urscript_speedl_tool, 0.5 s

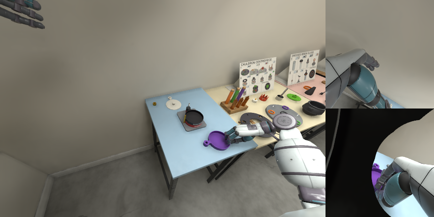R 401 630 371, -27 96 6, -94 -28 20, 0, tips 23 51 150, 32 70 154, 9 70 153. L -384 45 457, 73 46 50, 66 -32 -68, 119, tips 21 14 152, 30 -130 154, 6 -130 154. Base. Camera 1515, 0 70 72, 100 0 0

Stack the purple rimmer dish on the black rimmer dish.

speedl(in_tool([0.001, 0.029, -0.068, 0.00, -0.02, 0.08]), a=5) # right
rq_move(255) # right
set_thumb([-0.002, -0.010, 0.006]) # right
set_index([0.001, 0.006, 0.003]) # right
set_middle([0.000, 0.005, 0.002]) # right
speedl(in_tool([0.000, 0.000, 0.000, 0.00, 0.00, 0.00]), a=5) # left
rq_move(0) # left
set_thumb([0.000, 0.000, 0.000]) # left
set_index([0.000, 0.000, 0.000]) # left
set_middle([0.000, 0.000, 0.000]) # left
set_base([0.000, 0.000, 0.000])
